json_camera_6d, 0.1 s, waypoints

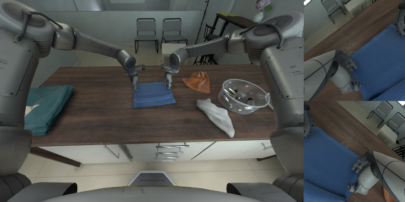R 116 -109 742, 1 87 49, -12 -49 86, 43, tips 14 22 134, 25 81 136, 7 82 136, -11 81 131. L -112 -91 726, 5 87 50, 7 49 -87, 44, tips 14 -22 134, 25 -81 136, 7 -82 135, -11 -80 132. Base. Head 0 49. Camera 1377, 0 -66 -75
{"right": {"position": [0.116, -0.109, 0.742], "rotation": [-0.992, 0.073, -0.100, -0.123, -0.489, 0.863], "gripper": 0.043, "thumb": [0.014, 0.022, 0.134], "index": [0.025, 0.081, 0.136], "middle": [0.007, 0.082, 0.136], "ring": [-0.011, 0.081, 0.131]}, "left": {"position": [-0.112, -0.091, 0.726], "rotation": [0.996, -0.080, 0.033, 0.068, 0.493, -0.867], "gripper": 0.044, "thumb": [0.014, -0.022, 0.134], "index": [0.025, -0.081, 0.136], "middle": [0.007, -0.082, 0.135], "ring": [-0.011, -0.080, 0.132]}, "base": [0.000, 0.000, 0.000], "head": [0.001, 0.849]}

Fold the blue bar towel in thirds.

{"right": {"position": [0.117, -0.112, 0.731], "rotation": [-0.992, 0.081, -0.098, -0.127, -0.622, 0.772], "gripper": 0.043, "thumb": [0.013, 0.022, 0.134], "index": [0.025, 0.080, 0.135], "middle": [0.007, 0.080, 0.136], "ring": [-0.011, 0.081, 0.131]}, "left": {"position": [-0.112, -0.094, 0.715], "rotation": [0.997, -0.077, 0.028, 0.070, 0.627, -0.776], "gripper": 0.043, "thumb": [0.014, -0.021, 0.134], "index": [0.025, -0.080, 0.136], "middle": [0.007, -0.080, 0.136], "ring": [-0.011, -0.080, 0.132]}, "base": [0.000, 0.000, 0.000], "head": [0.014, 0.841]}
